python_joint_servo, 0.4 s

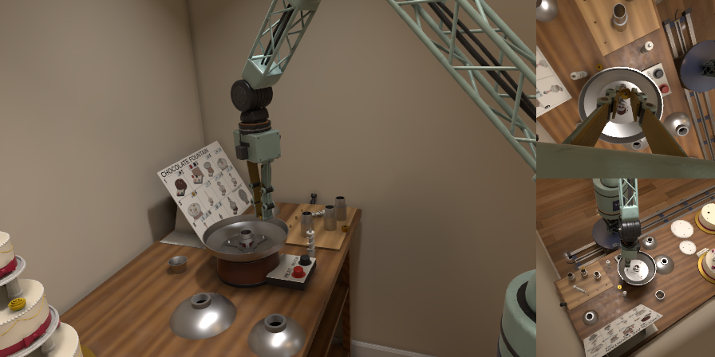R joints 23 38 103 0 40 -80, 732 -296 182, -2 1 -100, -84 54 2, 25. Torso joints 103. Camera 286 708 665, 37 -87 -33, -93 -36 -7
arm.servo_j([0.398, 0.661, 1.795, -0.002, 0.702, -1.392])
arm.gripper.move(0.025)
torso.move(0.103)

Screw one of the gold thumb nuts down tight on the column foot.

arm.servo_j([0.395, 0.702, 1.808, 0.003, 0.628, -1.446])
arm.gripper.move(0.014)
